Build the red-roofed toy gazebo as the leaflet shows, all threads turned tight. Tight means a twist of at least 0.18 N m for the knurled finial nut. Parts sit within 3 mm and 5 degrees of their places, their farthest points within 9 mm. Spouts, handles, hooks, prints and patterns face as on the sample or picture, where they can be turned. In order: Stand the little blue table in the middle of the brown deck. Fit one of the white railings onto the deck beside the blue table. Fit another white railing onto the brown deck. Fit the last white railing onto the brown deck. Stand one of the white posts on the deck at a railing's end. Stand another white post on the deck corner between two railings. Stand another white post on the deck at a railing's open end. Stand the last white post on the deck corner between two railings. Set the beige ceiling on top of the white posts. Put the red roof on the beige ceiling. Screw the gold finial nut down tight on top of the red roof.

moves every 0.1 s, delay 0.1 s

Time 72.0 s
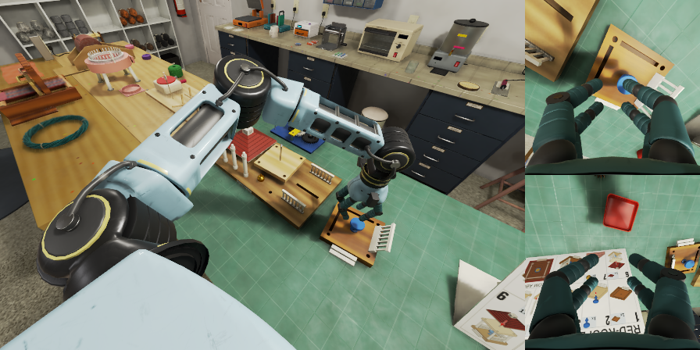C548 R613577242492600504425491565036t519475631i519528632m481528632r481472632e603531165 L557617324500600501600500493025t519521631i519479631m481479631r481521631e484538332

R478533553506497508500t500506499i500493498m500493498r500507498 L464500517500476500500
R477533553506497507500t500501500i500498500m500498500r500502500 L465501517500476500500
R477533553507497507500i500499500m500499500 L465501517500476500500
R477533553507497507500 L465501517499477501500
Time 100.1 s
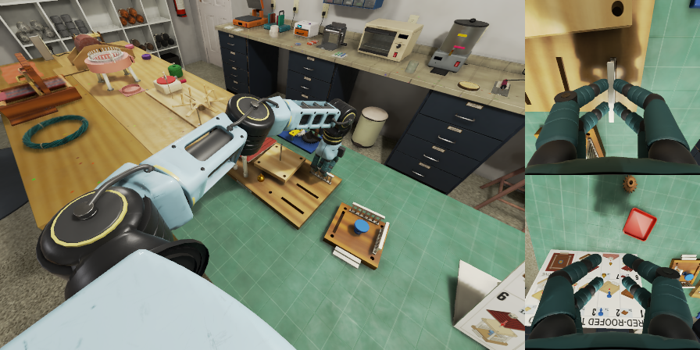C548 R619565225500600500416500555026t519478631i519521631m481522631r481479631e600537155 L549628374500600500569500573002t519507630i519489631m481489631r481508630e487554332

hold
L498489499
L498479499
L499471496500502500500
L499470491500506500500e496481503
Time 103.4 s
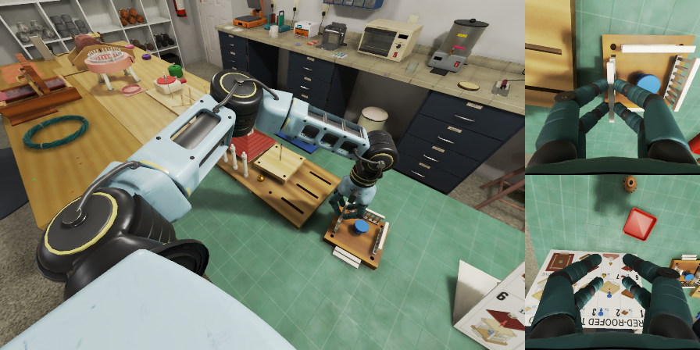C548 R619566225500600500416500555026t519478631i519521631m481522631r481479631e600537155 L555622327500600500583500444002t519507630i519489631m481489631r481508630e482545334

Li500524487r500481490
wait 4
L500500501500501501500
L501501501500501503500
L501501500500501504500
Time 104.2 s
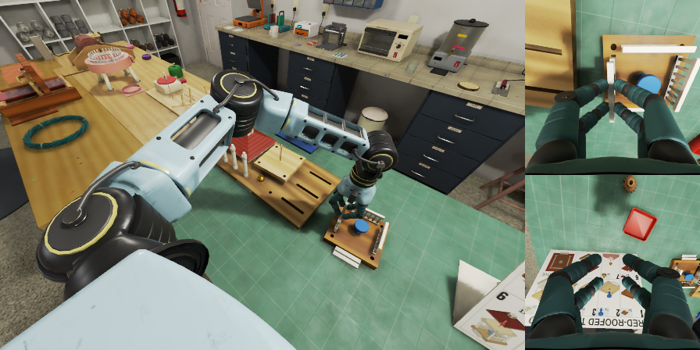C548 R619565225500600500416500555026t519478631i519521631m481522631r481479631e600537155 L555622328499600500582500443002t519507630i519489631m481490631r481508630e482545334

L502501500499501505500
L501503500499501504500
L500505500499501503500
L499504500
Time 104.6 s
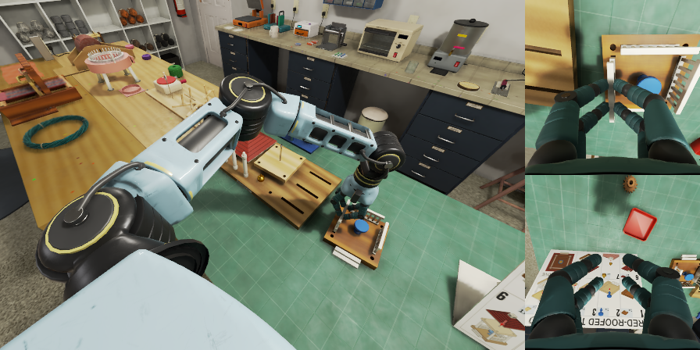C548 R619566225500600500416500555026t519478631i519521631m481522631r481479631e600537155 L556623328494600499582504442002t519507630i519489631m481490631r481508630e486546333

hold
L500501502
L501501504
hold
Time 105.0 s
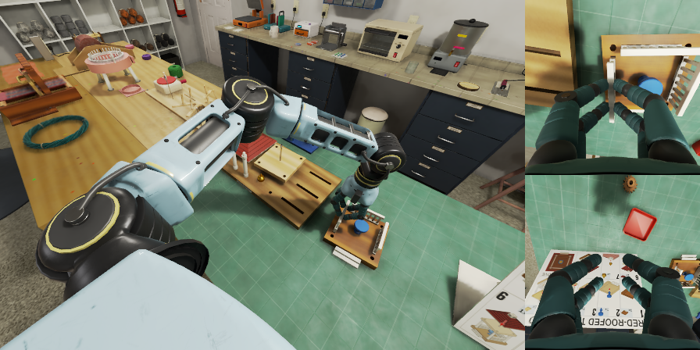C548 R619565225500600500416500555026t519478631i519521631m481522631r481479631e600537156 L557624328493600498581505442002t519507630i519489631m481490631r481508630e487546332

L500500503501500499500
L499501500504500498500
L497502498506500496500
L497504497506500496500
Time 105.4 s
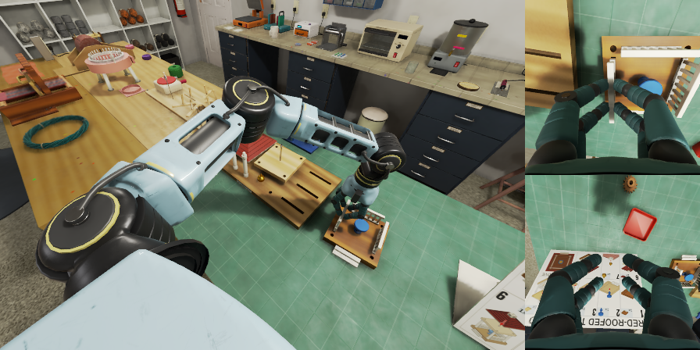C548 R619566225500600500416500555026t519478631i519521631m481522631r481479631e600537156 L557624329494600500581505442002t519507630i519489631m481490631r481508630e487547332

L497504498
hold
hold
hold
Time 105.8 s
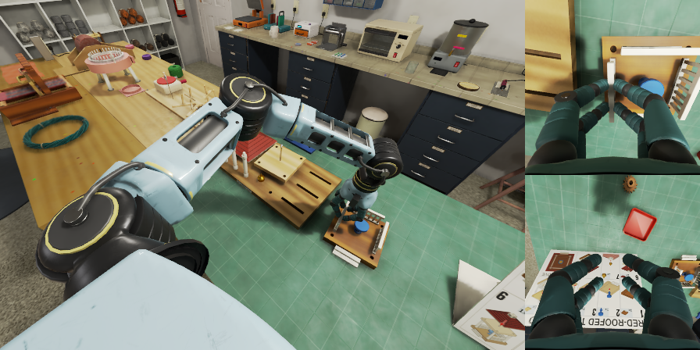C548 R619566225500600500416500555026t519478631i519521631m481522631r481479631e600537156 L556625328497600505581505442002t519507630i519489631m481490631r481508630e486546333

L498502500t500477487i500534477m500534478r500470481
L498504500t500471480i500541466m500541467r500462470
L498506500i500542465m500542466r500462469
L499508501t500471479r500462469
L499509501m500542465
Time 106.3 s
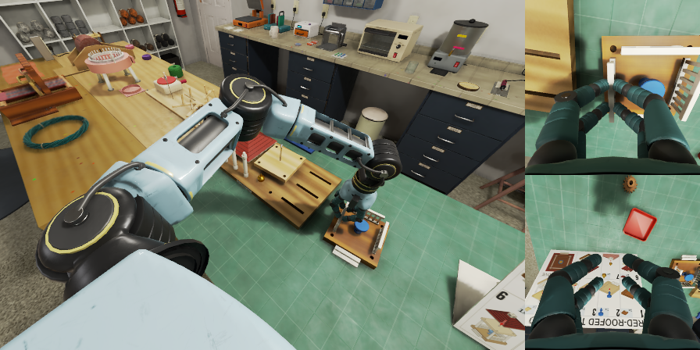C548 R619566225500600500416500555026t519478631i519521631m481522631r481479631e600537156 L556626328497600505581505442001t519506630i519489630m481490630r481507630e486546333

L499509501
L499509501
L498509501
L498508501
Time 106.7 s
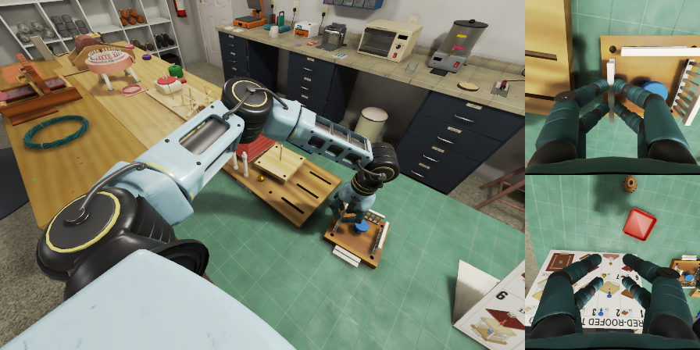C548 R619566225500600500416500555026t519478631i519521631m481522631r481479631e600537156 L557628328497600505581505442001t519506630i519489630m481490630r481507630e487547333

hold
hold
hold
L498503500
L498500500t500478486i500535475m500534476r500470479
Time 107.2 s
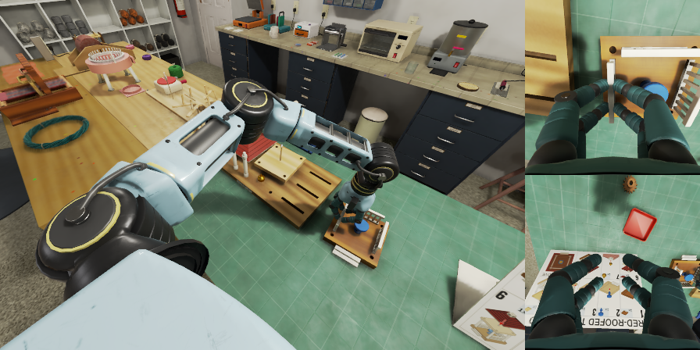C548 R620566225500600500416500555026t519478631i519521631m481522631r481479631e600537156 L557628329497600504581505442001t519506630i519489630m481490630r481507630e487548333

Lt500492496i500513494m500513494r500489495
L498500500t500501500i500499500m500499500r500501500
Lt500503500i500497500m500497500r500503500
Lt500504500i500495500m500495500r500504500
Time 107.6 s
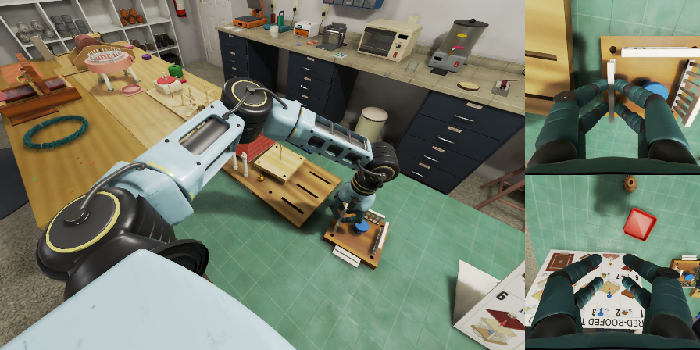C548 R619565225500600500416500555026t519478631i519521631m481522631r481479631e600537156 L556628328496600504582505442004t519508630i519488631m481488631r481509630e486547333

Lt500512500i500489500m500489500r500512500
Lt500513500r500512500
Lt500509501i500495501m500494501r500509501
Lt500503501i500499500m500499500r500503501
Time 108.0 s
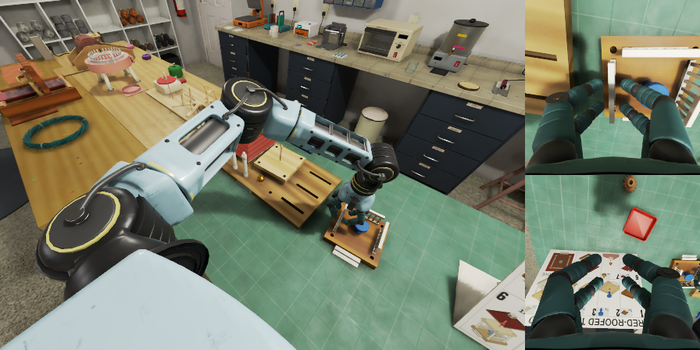C548 R619565225500600500416500555026t519478631i519521631m481522631r481479631e600537155 L556628328496600504582505442025t519520630i519478631m481479631r481519630e486547332

hold
L499498500i500501500
L499490500
L497481501
L486475506
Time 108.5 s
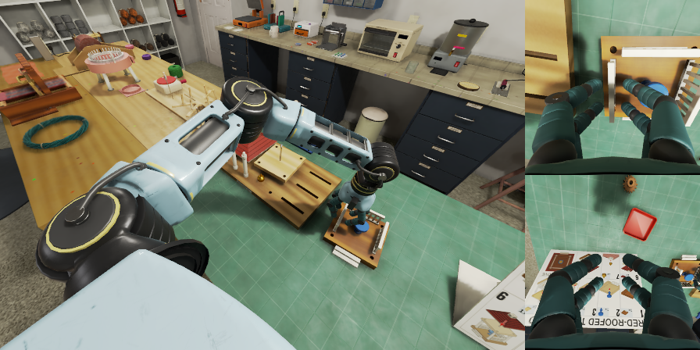C548 R619565225500600500416500555026t519478631i519521631m481522631r481479631e600537155 L556627328497600504582505442026t519521631i519479631m481479631r481521631e486547333

L473474513
L459477522e459484513
L450481528499500499500e451486513
L445484531
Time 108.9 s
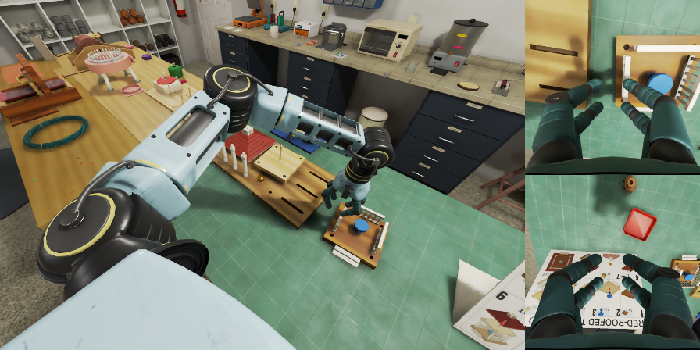C548 R619565225500600500416499555026t519478631i519521631m481522631r481479631e600537156 L549619332497600505582505442026t519521631i519479631m481479631r481521631e477542336

L443485531
L443485531499500500500
L443485531
L442485531498500500500
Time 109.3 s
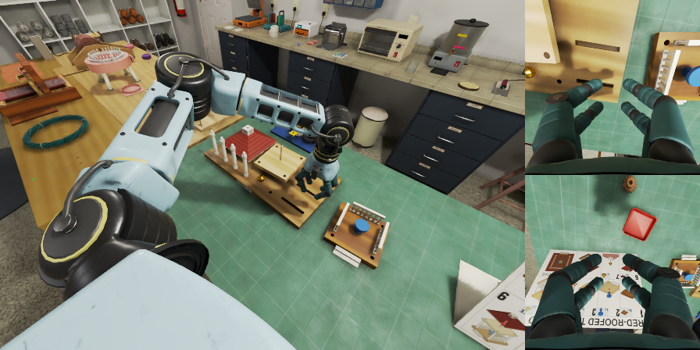C548 R619565225500600500416500555026t519478631i519521631m481522631r481479631e600537155 L531613342499600504582503442026t519521631i519479631m481479631r481521631e457539339

L442485531
L442485531
L443486531
L443486531499500500500
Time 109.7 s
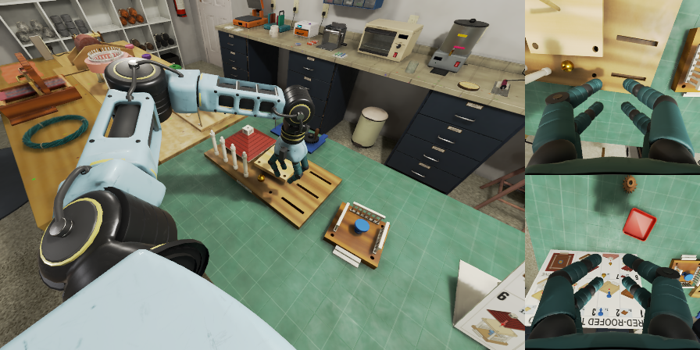C548 R619565225500600500416500555026t519478631i519521631m481522631r481479631e600537155 L512608353499600502582502442026t519521631i519479631m481479631r481521631e438541336

L443486531
L444485531
L446486530
L452489526499500501500
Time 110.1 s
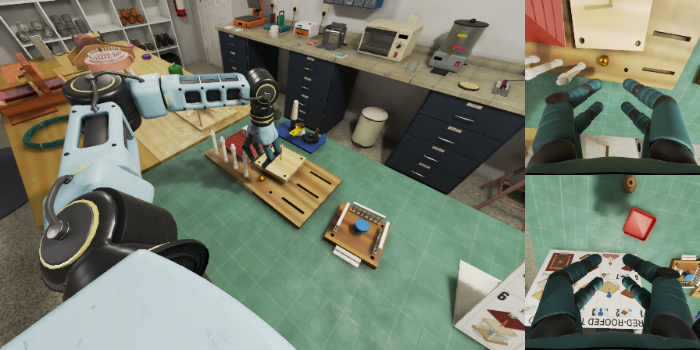C548 R620565225500600500416500555026t519478631i519521631m481522631r481479631e600537155 L493603363500600501582500442026t519521631i519479631m481479631r481521631e423544331

L459493522
L472501515
L483508508500500500500
L492508503
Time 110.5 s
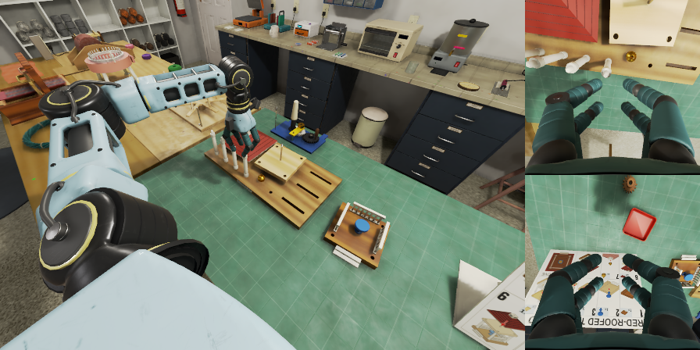C548 R620565225500600500416500555026t519478631i519521631m481522631r481479631e601537156 L479600371500600500582500442026t519521631i519479631m481479631r481521631e416547327

hold
hold
L499500499
hold
hold
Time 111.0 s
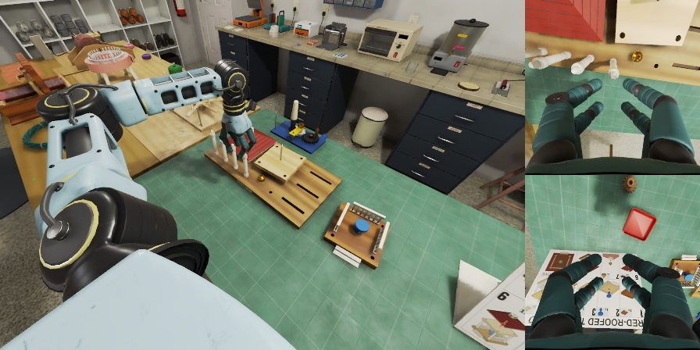C548 R620565225500600500416500555026t519478631i519521631m481522631r481479631e601537156 L477603372500600500581500442026t519521631i519479631m481479631r481521631e415548326

hold
hold
L501500498
hold
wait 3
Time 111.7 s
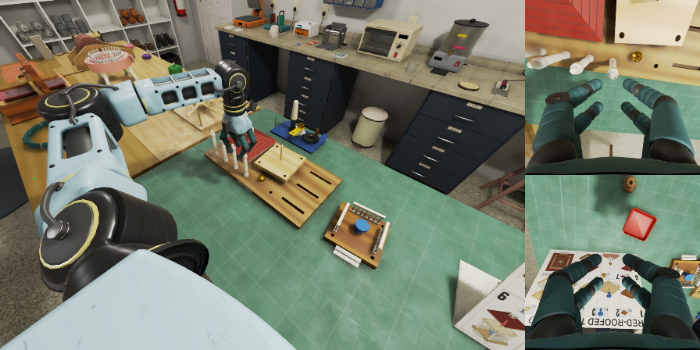C548 R620565225500600500416500555026t519478631i519521631m481522631r481479631e601537156 L477603372500600500582500442026t519521631i519479631m481479631r481521631e415548326

L500505500
L500511500
L500515500
L499515500
L499513500
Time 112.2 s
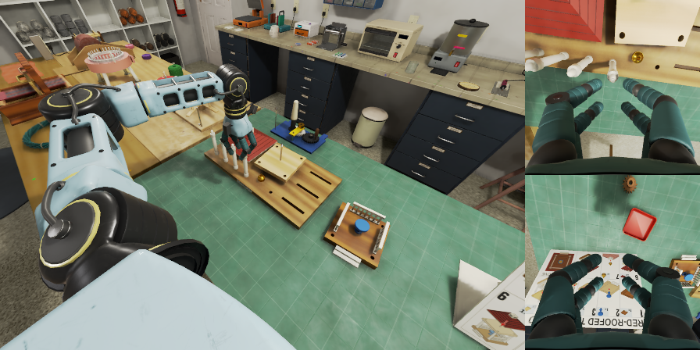C548 R620565225500600500416500555026t519478631i519521631m481522631r481479631e601537156 L477606372500600500581500442026t519521631i519479631m481479631r481521631e416548326

L499510499
L499506499
hold
hold
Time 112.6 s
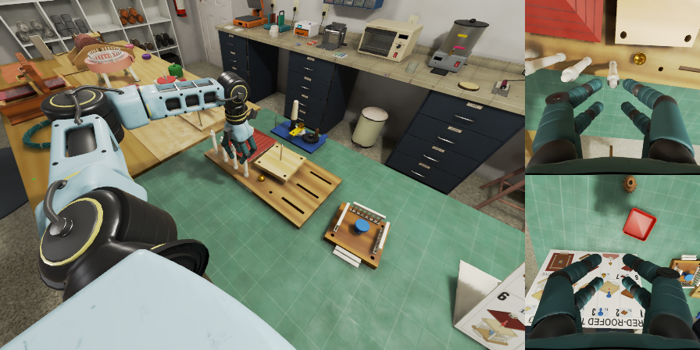C548 R620565225500600500416500555026t519478631i519521631m481522631r481479631e601537155 L477610372500600500581500442026t519521631i519479631m481479631r481521631e416549326

L500500499t500495500i500505500m500505500r500495500
hold
Lt500495500i500505500r500495500
Lt500495500i500505500m500505500r500495500
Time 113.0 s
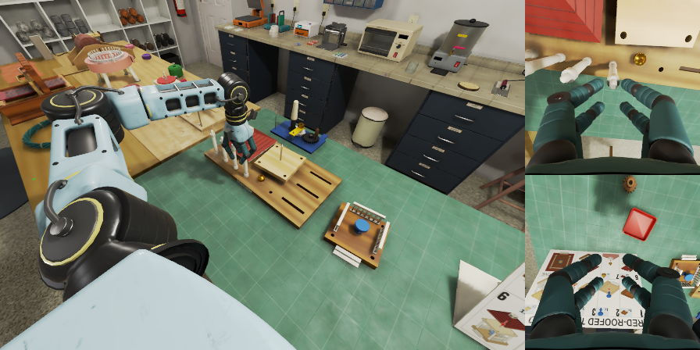C548 R620565225500600500416500555026t519478631i519521631m481522631r481479631e601537156 L477610372500600500582500442020t519518631i519482631m481482631r481518631e416549326

Lt500495500i500505500m500505500r500495500
Lt500495500i500505500m500505500r500495500
Lt500495500i500505500m500505500r500495500
Lt500499500i500505500m500505500r500495500
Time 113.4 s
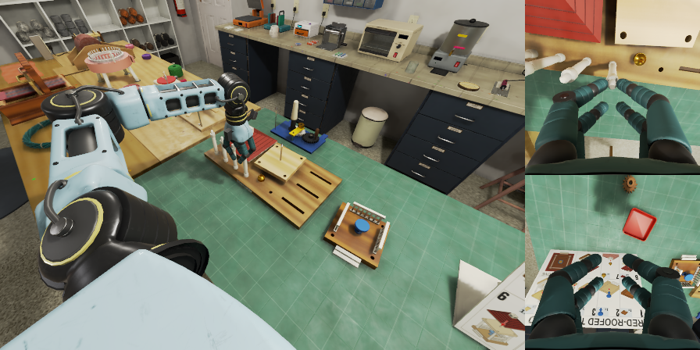C548 R620565225500600500416500555026t519478631i519521631m481522631r481479631e601537156 L477610372500600500582500442009t519512631i519487631m481487631r481512631e416549326

Li500500499m500505500r500495500
Li500500499m500505500r500495500
Lm500505500r500496500
Lt500494498i500510497m500506497r500493497
